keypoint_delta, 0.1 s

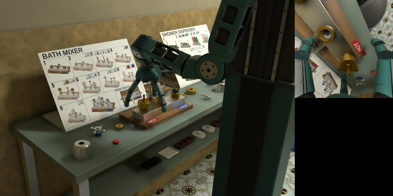R 9 450 1057, 0 100 0, -31 0 -95, 148, tips 0 -89 151, 73 42 152, -73 42 152. Base. Camera 526, 0 38 92, 100 -1 0

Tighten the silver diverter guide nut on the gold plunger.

R468501494499499499500499498t500507503i499500501m500500500 B500500500
